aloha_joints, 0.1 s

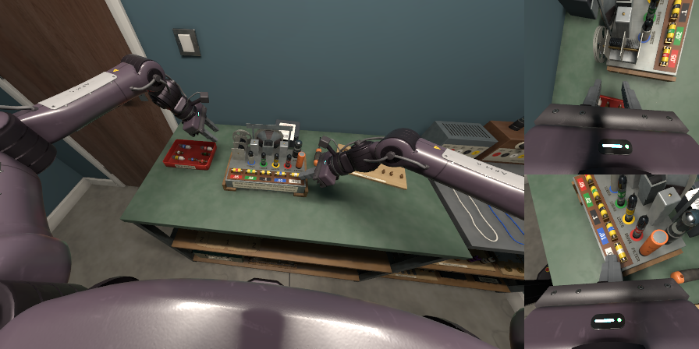R joints 79 58 -90 107 -46 8 65, 510 -95 110, 20 62 -76, 96 -29 1, 0. L joints 92 50 -92 73 -65 18 31, 636 248 162, 25 -43 -87, -97 -12 -22, 37. Torso joints 722. Base. Camera 130 9 605, 60 7 -80, 11 -99 0
[1.614, 0.870, -1.602, 1.277, -1.141, 0.317, 0.549, 0.34, 1.376, 1.004, -1.569, 1.868, -0.797, 0.138, 1.143, 0.00, 0.722, 0.000, 0.000, 0.000]

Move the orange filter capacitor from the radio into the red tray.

[1.598, 0.827, -1.569, 1.353, -1.128, 0.279, 0.689, 0.34, 1.348, 1.053, -1.594, 1.896, -0.696, 0.144, 1.148, 0.00, 0.725, 0.000, 0.000, -0.001]
